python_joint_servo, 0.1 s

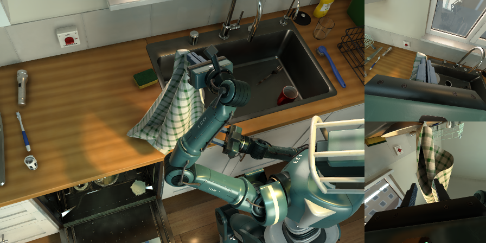R joints 27 -6 -68 105 -29 -27 47, 364 260 1045, 53 82 21, -84 54 0, 43. L joints 137 55 -62 89 72 -107 29, 412 367 1469, 90 13 -41, 12 -99 -5, 2. Torso joints 367. Camera -150 671 2241, 43 -24 -87, -33 -94 9
right.servo_j([0.471, -0.111, -1.188, 1.837, -0.513, -0.472, 0.826])
right.gripper.move(0.043)
left.servo_j([2.398, 0.960, -1.079, 1.562, 1.265, -1.862, 0.508])
left.gripper.move(0.002)
torso.move(0.367)

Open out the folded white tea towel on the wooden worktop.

right.servo_j([0.471, -0.111, -1.187, 1.838, -0.514, -0.472, 0.826])
left.servo_j([2.398, 0.959, -1.079, 1.561, 1.265, -1.862, 0.509])
left.gripper.move(0.000)
